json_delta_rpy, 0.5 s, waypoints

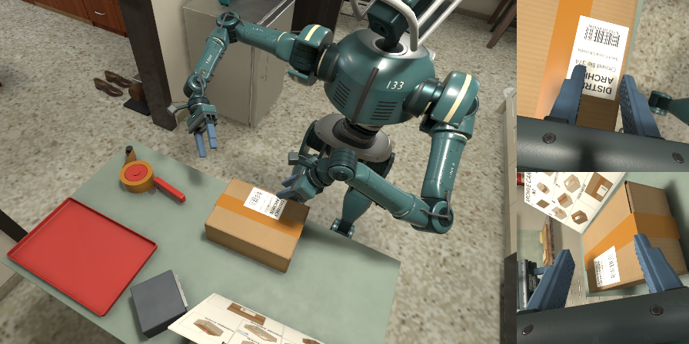R 443 -334 216, 63 67 -40, 9 -57 -82, 60. L 436 -78 199, 9 -57 -82, -99 -13 -1, 34. Base. Camera 910 78 893, -55 -28 -79, -51 86 6

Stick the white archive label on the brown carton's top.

{"right": {"position": {"x": -0.1, "y": 0.1, "z": -0.2}}, "left": {"position": {"x": -22.0, "y": 105.9, "z": 46.9}, "rotation": {"roll": 0.1, "pitch": 0.2, "yaw": 0.1}, "grip": 0.64}, "base": {"forward": -0.1, "left": -0.2, "turn_left": 0.0}}
